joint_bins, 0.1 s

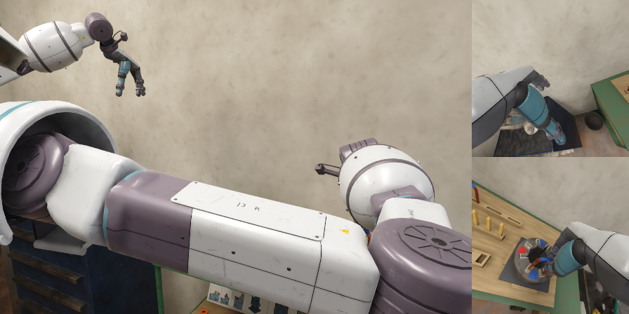R joints -18 78 38 106 63 -64 30, 573 -672 201, -1 -1 -100, 95 -31 0, 0, tips 22 46 153, 25 71 155, 9 55 81. L joints 129 41 -81 88 -100 90 -134, 772 179 592, 0 0 -100, -100 0 0, 119, tips 21 14 152, 30 -130 154, 6 -130 154. Torso joints 528. Base. Camera -310 -596 582, 93 30 -20, 30 -95 -3

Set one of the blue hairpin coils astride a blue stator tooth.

128 124 127 129 125 131 128 1 128 128 128 128 128 128 128 128 128 128 128 128 128 128 128 128 255 128 128 128 128 128 128 128 128 128 128 128 128 128
